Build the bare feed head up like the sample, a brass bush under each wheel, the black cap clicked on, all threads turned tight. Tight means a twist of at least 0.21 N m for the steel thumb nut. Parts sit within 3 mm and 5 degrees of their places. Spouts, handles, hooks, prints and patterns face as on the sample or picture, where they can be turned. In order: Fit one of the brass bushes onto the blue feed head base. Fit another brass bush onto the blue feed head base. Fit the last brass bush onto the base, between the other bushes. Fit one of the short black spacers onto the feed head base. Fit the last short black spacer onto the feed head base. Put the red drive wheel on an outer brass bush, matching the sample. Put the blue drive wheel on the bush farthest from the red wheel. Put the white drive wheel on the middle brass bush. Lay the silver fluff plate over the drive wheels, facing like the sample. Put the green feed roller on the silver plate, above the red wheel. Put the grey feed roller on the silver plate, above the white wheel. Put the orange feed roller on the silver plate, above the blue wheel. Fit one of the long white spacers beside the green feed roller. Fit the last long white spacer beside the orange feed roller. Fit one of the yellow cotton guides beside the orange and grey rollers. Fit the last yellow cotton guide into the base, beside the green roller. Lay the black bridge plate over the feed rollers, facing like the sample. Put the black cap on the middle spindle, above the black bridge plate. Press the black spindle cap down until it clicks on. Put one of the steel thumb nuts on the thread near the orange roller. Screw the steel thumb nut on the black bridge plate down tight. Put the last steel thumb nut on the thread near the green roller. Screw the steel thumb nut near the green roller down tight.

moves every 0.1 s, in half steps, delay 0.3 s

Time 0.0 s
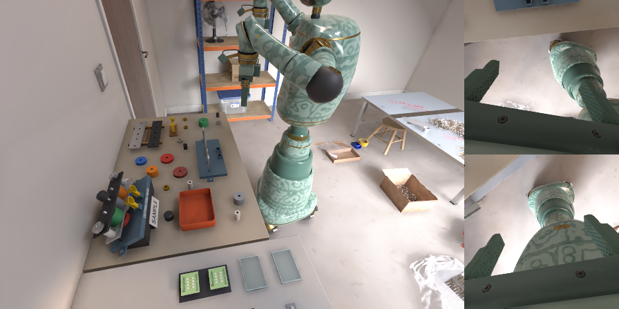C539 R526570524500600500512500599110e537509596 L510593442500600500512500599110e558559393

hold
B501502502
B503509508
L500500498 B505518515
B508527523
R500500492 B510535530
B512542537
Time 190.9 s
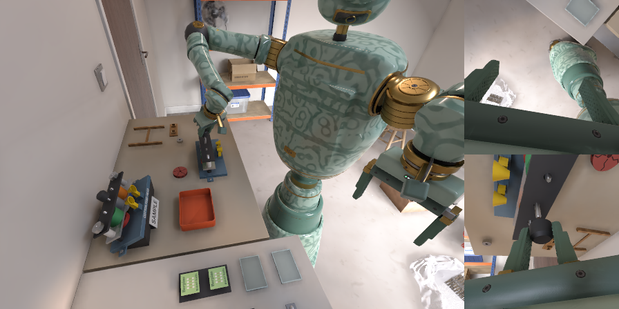C539 R470626433469589533425499434029e465548477 L572593313500600500445501583110e640562306

hold
R504508501
R503516503
R503520503
R502518502
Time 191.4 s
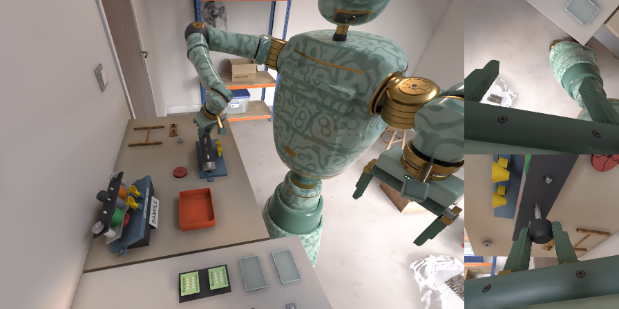C539 R470627433469589533425499434029e465549477 L572593313500600499445501584110e640562306

R500516500
R500514500
R500508500
hold
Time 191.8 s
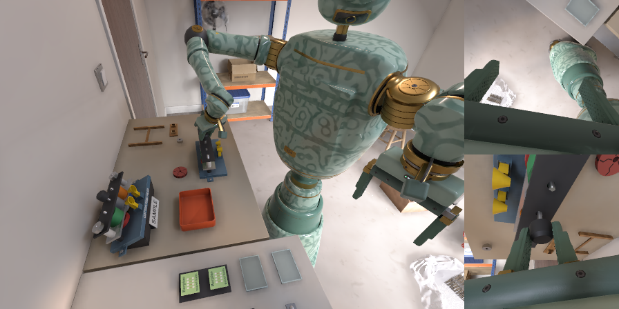C539 R471631433469589533425499434029e464551476 L572593313500600499445501583110e640562306

hold
R502502500500500500510
R502502502500500500509
hold
R500498500
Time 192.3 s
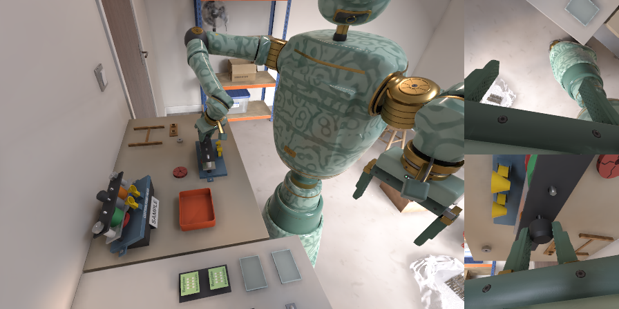C539 R471632433469589534425499434029e464552476 L572593313500600499445501583110e640562306

R500496498497500497500
R502494498491500492500
R504492499486500487500
R505488497481500484500
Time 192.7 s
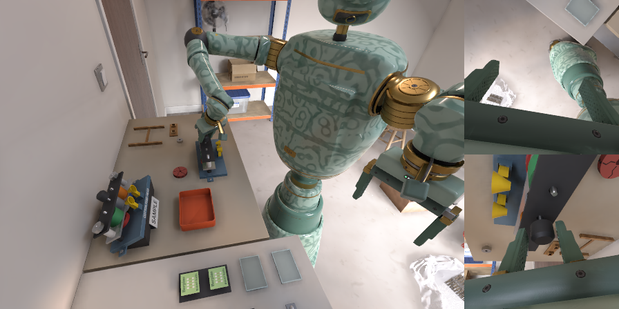C539 R471632433469589533425499434038e464552477 L572593313500600499445501583110e640562306

R505484495478500479500
R506484493476500478500
R505486497474500478500
R500488500474500478500
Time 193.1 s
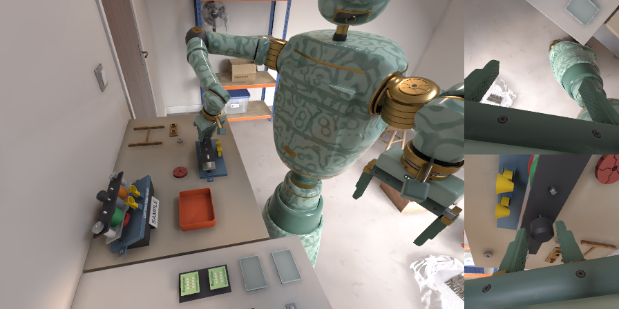C539 R471630433479595523425499434038e464554487 L572593313500600500445501583110e640562306

R497492503479500481500
R495494505484500486500
R496496501491500492500
hold
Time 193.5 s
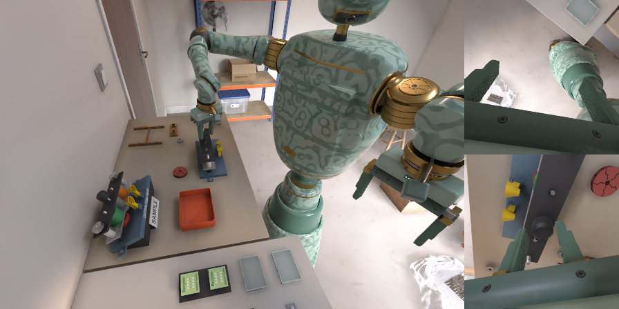C539 R472627432495600505425499433038e467558501 L572593313500600500445501583110e640562306

hold
hold
R502500502500500500469
hold
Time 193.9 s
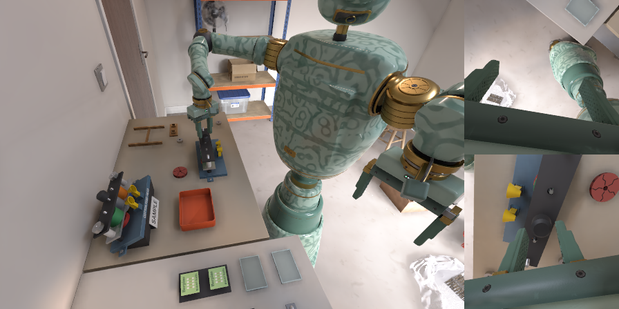C539 R471627432500600500425500433038e467558504 L572593313500600500445501583110e640562306

hold
hold
R500502500
R500510500
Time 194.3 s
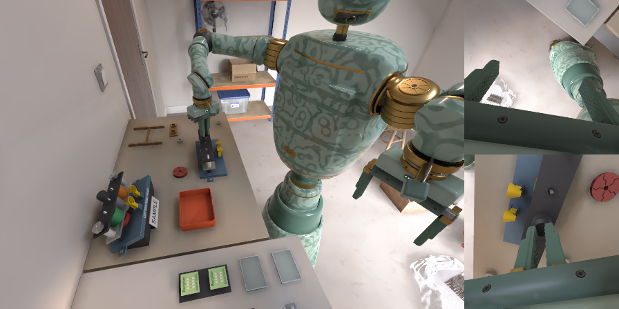C539 R471627433500600500425500433004e467558504 L572593313500600499445501583110e640562306

R502516500
R502516500
R502522500
R502530502
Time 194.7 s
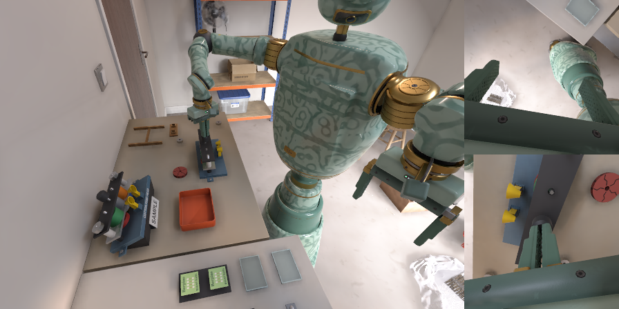C539 R471628432500600500425499433004e467559504 L572593313500600499445501584110e640562306

R502532500
hold
hold
R502512500
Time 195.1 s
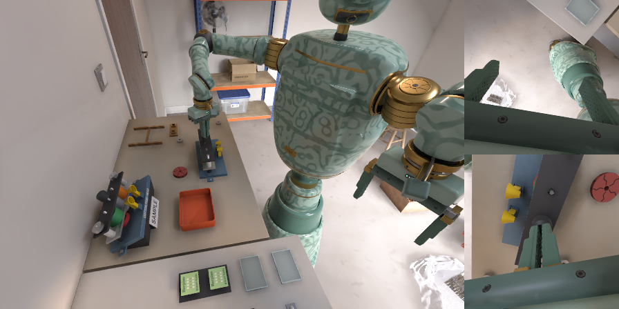C539 R471628433499600499425499433004e467559504 L573593313500600499445501584110e640562306

R502494500
R502476500
R502464500
R502474500
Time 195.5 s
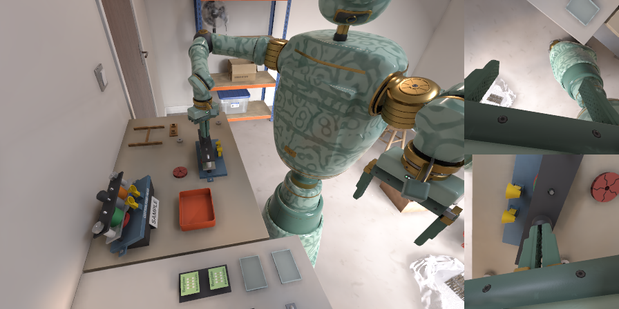C539 R471628432500600500425500433004e467559504 L572593313501600500445501584110e640562306

hold
hold
hold
hold
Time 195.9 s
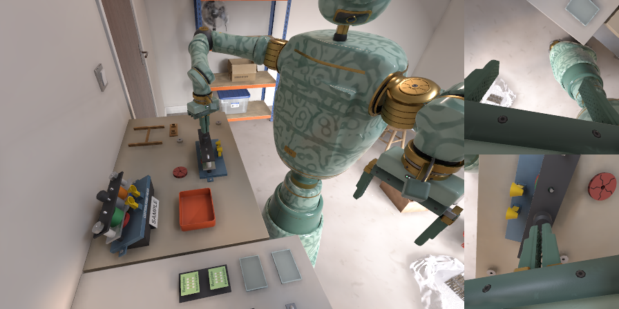C539 R471623432500600500425500433004e468557504 L573593313500600499445501583110e640562306

hold
hold
R500500502
hold
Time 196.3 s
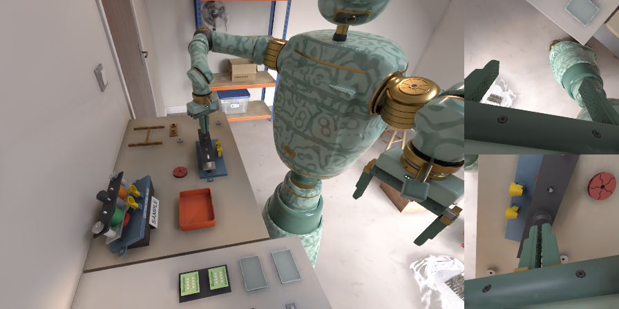C539 R471623432500600500425500433004e468557504 L572593313500600499445501583110e640562306

hold
R502500500
hold
B500500496
B500500484
B500500467
B500500451
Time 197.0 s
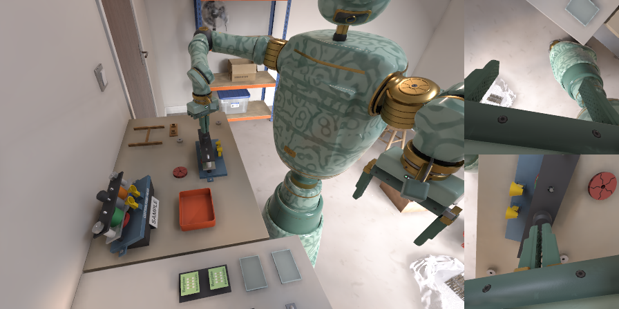C539 R471623433500600500425500433004e468557505 L572593313500600499445501584110e639562306

B500500440
B500500434
B500500433
B500500436
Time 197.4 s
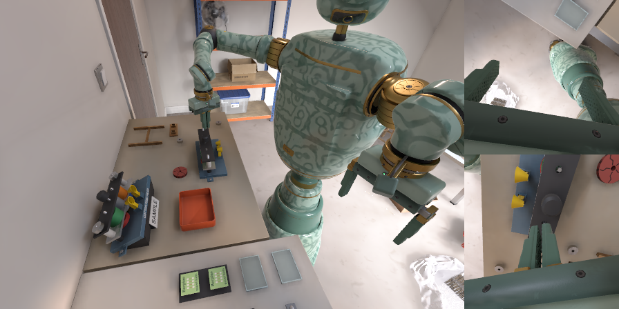C539 R472623445500600500418500442004e478557520 L559593315500600499455501589110e622562300

B500500444
B500500457
B500500474
hold
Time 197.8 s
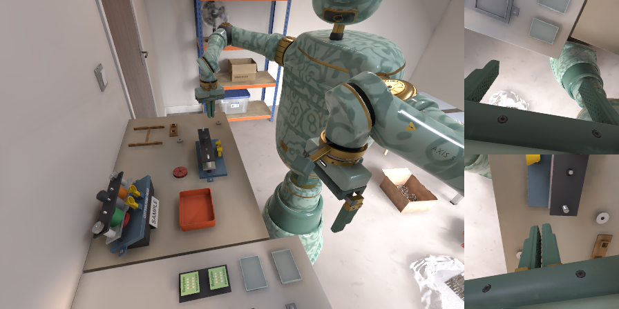C539 R476623467500600500409500459004e496557538 L536593322500600499473501596110e596562295

hold
hold
hold
hold
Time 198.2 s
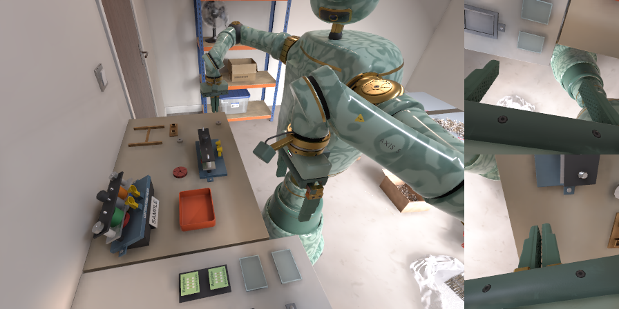C539 R478623474500600500406500465004e501557542 L529593326500600499479501598110e589562295

R501512515500494500509
R503528531500488500527
R506544550500482500500
R505556564500478500519
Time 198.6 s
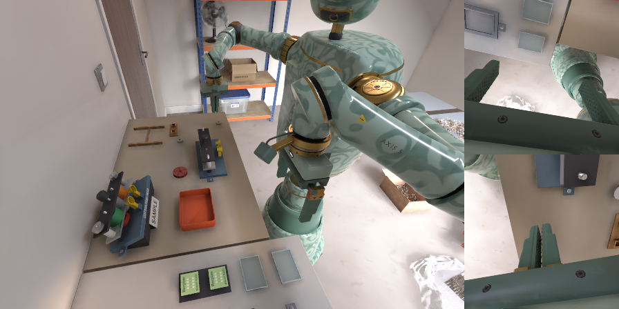C539 R478623474500600500407500464004e502558543 L529593326500600499479501598110e590562295

R505562571500476500500
R507562571500474500500
R506560569500474500500
R504558566500476500500
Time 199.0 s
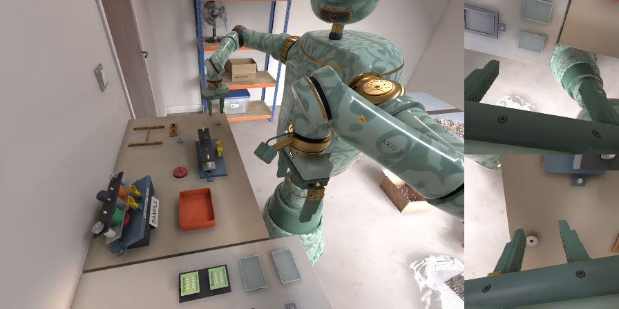C539 R479634485500600500412500452050e510564551 L529593326500600499479501598110e590562295

R505544552500482500500
R505530536500488500500
R501514516502494500500
hold
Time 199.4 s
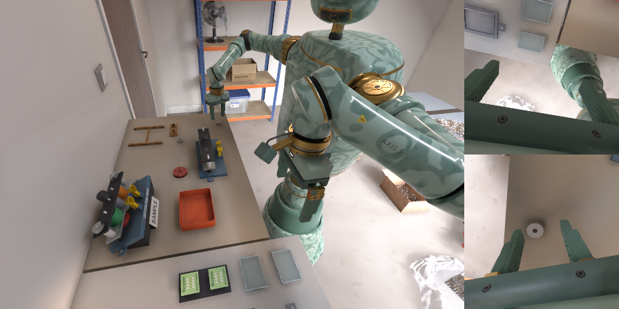C539 R480647500500600500423500437050e519569557 L529593326500600499479501598110e590562295

hold
R502500500
R502502500500500500492
R502512500
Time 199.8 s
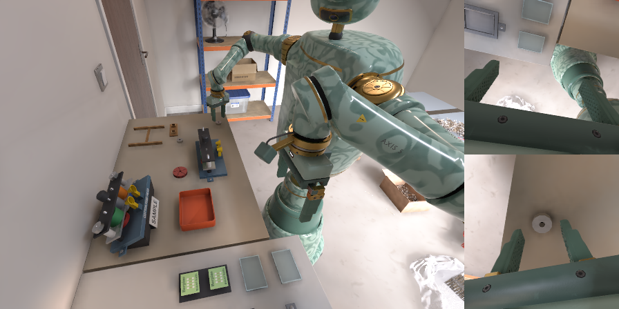C539 R480650503500600500425500434050e520569558 L529593326500600499479501598110e590562295

R500524500500500500494
R500528500
R500526500
R500520500
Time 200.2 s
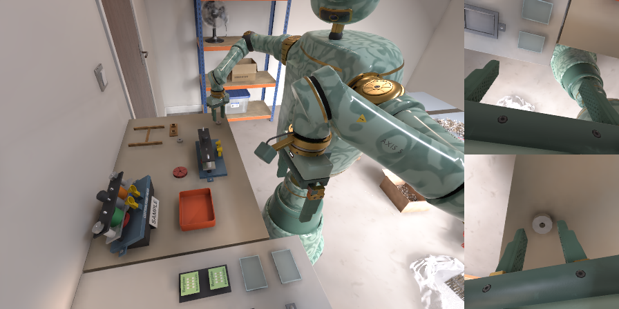C539 R480651503500600500425500434039e519570557 L529593326500600499479501598110e590562295

R500512500
R502506500
hold
hold
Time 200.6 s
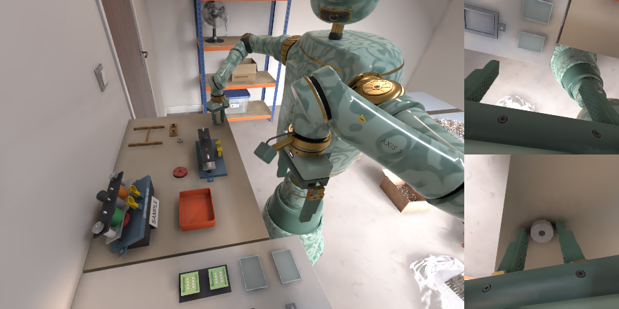C539 R480657503500600500425500434039e518571556 L529593326500600499479501598110e590562295

R500498500500500500478
hold
hold
hold
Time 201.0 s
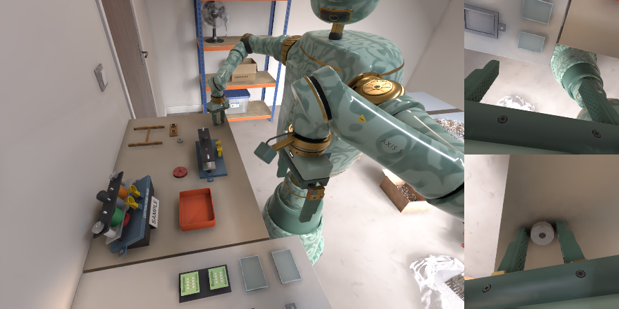C539 R480657503500600500425500434039e518572556 L529593326500600499479501598110e590562295

R500496498
R498482491500494500500
R494464480498486500500
R488454459498474500500
R482450439500466500500e457484470
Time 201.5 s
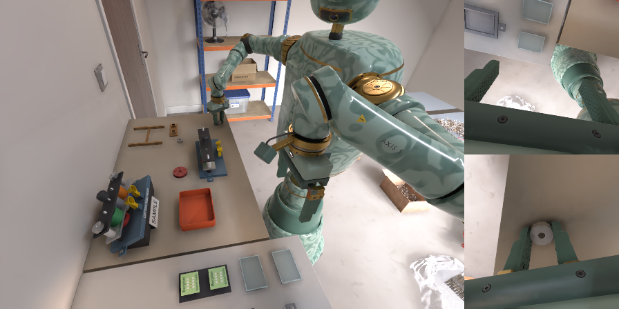C539 R480656502500600500425500433029e518571556 L529593326500600499479501598110e590562295

R479450426500462500500
R478452424500462500500
R478454424500462500500
R478454424500462500500
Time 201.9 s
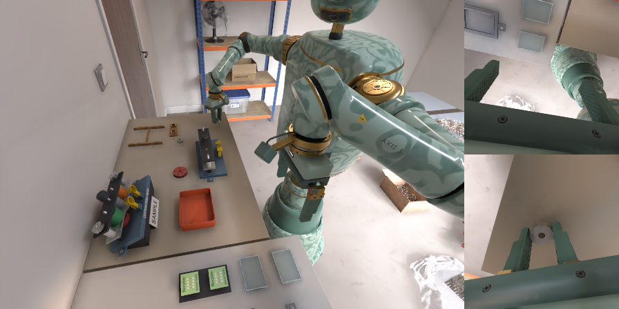C539 R477647493500600500441500420029e510568551 L529593326500600499479501598110e590562295

R478454424498462500500
R479456424498462500500
R478458424500462500500
R479462426500466500500
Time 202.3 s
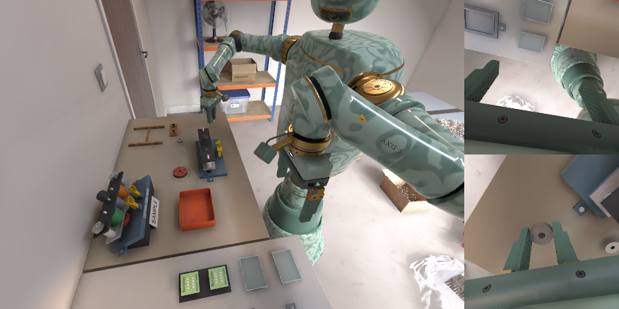C539 R472637476500600500466500406029e499565539 L529593326500600499479501598110e590562295

R482474439500478500500
R487490456500490502500
R493500476
R499504494498500500500
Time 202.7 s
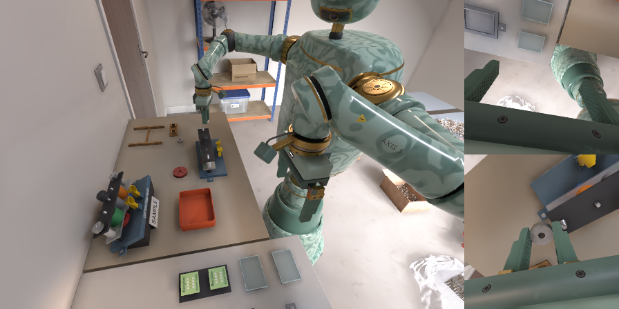C539 R468628460500600500492500400029e491562526 L529593325500600499479501598110e590562295

R502506500
hold
hold
R500500500
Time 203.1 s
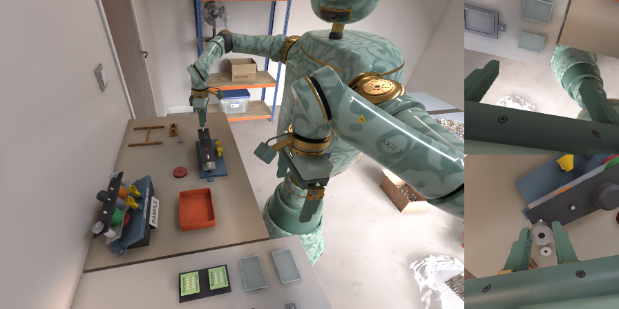C539 R467628456500600500494500400029e489563524 L529593326500600499479501598110e590562295

hold
hold
R500506502
R497514503
R499516504
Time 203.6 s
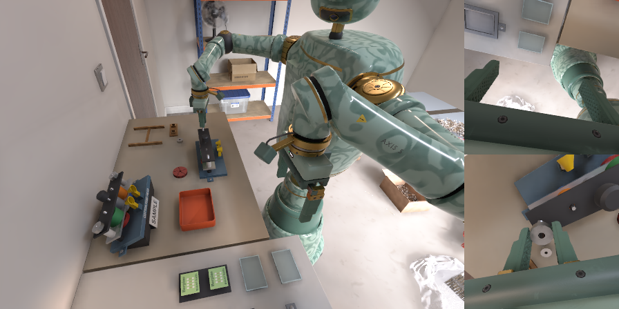C539 R467629456500600500494500400029e489563524 L529593326500600499479501598110e590562295

R500514502e498500498
R502514500
R502512500
R500512500
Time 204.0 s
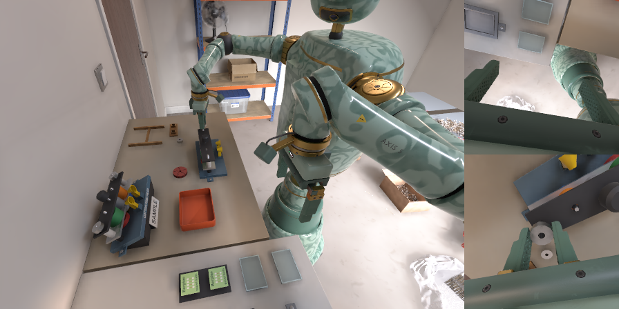C539 R466632456500600500494500400029e489565524 L529593326500600499479501598110e590562295

R500512500
R502508500
hold
hold
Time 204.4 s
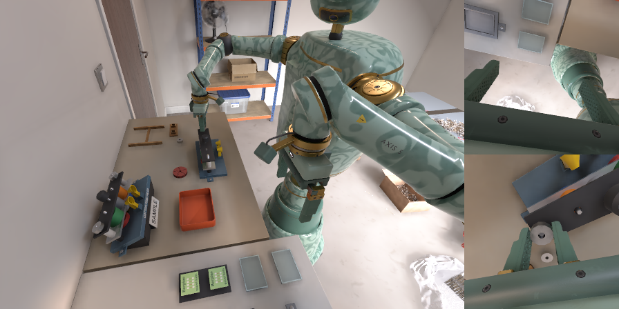C539 R466635456500600500494500400029e489566523 L529593326500600499479501598110e590562295

R500504500
R500502502500504500500
R500500502500524500500
R500500502500552500500
R500500502500580502500
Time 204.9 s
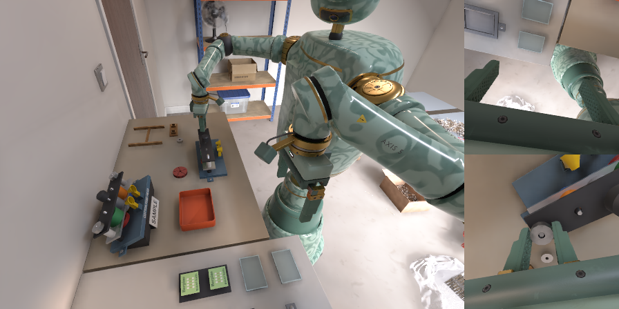C539 R466635456500600500493500400029e489566523 L529593326500600499479501598110e590562295

R500500502502600502500
R500500502502608500500
R500500502500610500500
R502500502502612502500
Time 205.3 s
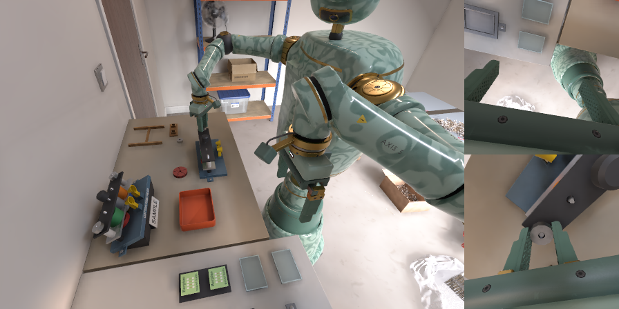C539 R466635456500600500443500418029e489563523 L529593325500600499479501598110e590562295

R502500502502612500500
R502500502500610500500e499472494
R502500502500606500500
R502500502502590500500
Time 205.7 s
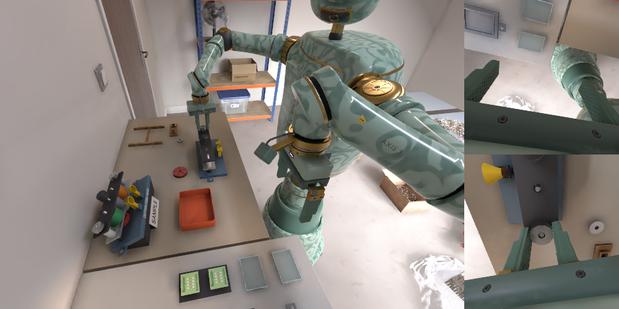C539 R466635456500600500401500486029e488559522 L529593325500600499479501598110e590562295

R502500502502568500510
R502500502502538500508
hold
R502500500500502500500
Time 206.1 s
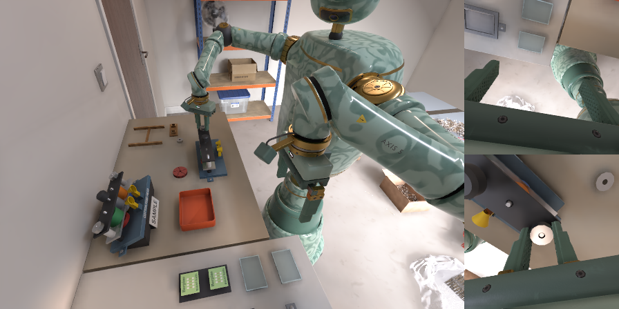C539 R466635456500600500413500550029e488555520 L529593325500600499479501598110e590562295

R502500502
R508500512
R516498522
R519498527
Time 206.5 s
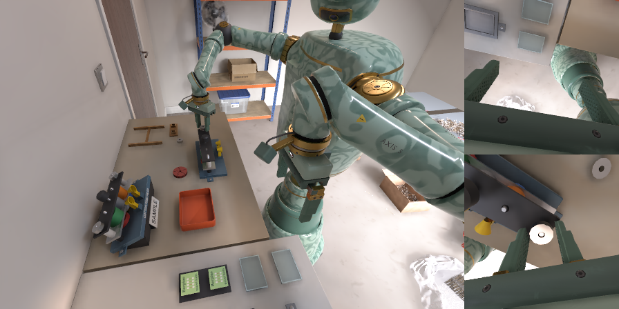C539 R466635456500600500417500555037e488554520 L529593326500600499479501598110e590562295

R515498524
R509500514
hold
hold
